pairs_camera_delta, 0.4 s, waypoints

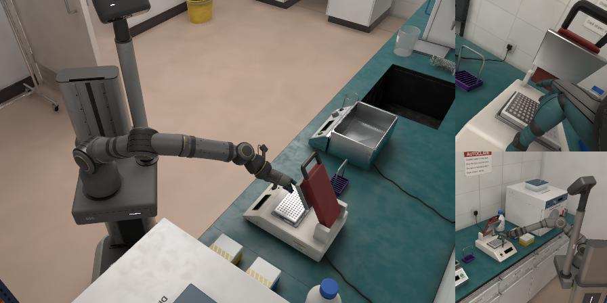R 211 133 1302, 43 59 68, 73 22 -65, 81, tips 10 -20 99, 20 109 93, 5 38 52. Camera 1955, 0 -73 -69

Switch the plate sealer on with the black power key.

position x=-13 y=-25 z=+25 rotation rx=-17.8 ry=+5.6 rz=-0.3 grip=+1 thumb thumb_x=+0 thumb_y=-1 thumb_z=+0 index index_x=+0 index_y=+0 index_z=+0 middle middle_x=+0 middle_y=+0 middle_z=+0
